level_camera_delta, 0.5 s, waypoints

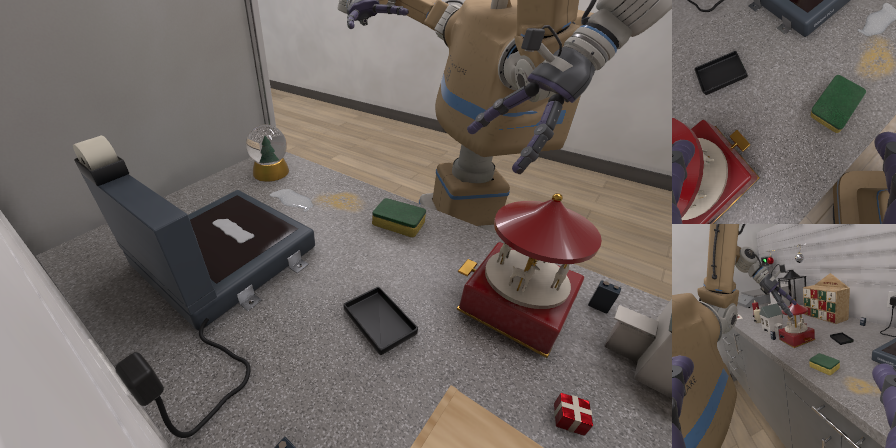R 103 144 1078, 28 9 -96, -96 14 -26, 126, tips 0 -74 146, 0 74 147. L 237 246 519, -63 77 -10, -12 3 99, 126, tips 0 75 146, 0 -74 147. Camera 455, -2 60 80, 100 4 0

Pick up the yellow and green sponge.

R500500500500500500500 L398613566501568490500
